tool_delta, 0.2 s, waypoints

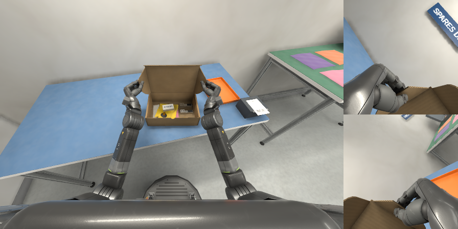R 167 377 490, -49 -8 87, 87 -5 49, 0, tips 15 39 124, 21 51 126, 5 53 124, -12 52 121, -27 59 109. L -163 377 488, 48 -8 87, 88 4 -48, 0, tips 16 -38 124, 22 -50 125, 5 -51 124, -12 -51 121, -28 -53 109. Base. Head 0 52. Camera 1391, 0 80 60, 100 0 0

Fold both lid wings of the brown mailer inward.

R501491502496500501500t503522491i499485494m500497498r500499500l500500500 L500509502504500499500t501481493i498511495m500504498r500503499l501500499 B500500500
